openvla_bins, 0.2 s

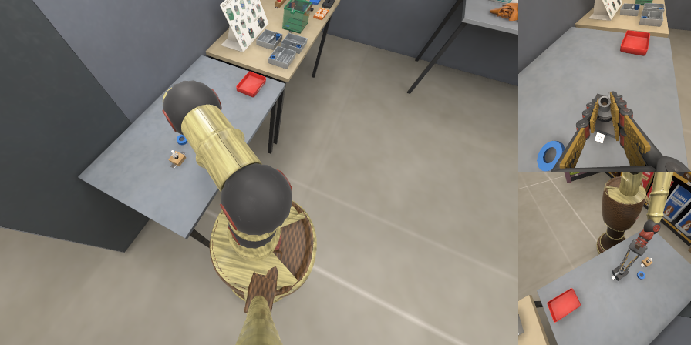R -271 -286 1055, 8 -33 94, 99 11 -5, 22. Camera 936, 0 -46 -89

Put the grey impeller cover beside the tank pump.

128 121 116 128 128 128 0
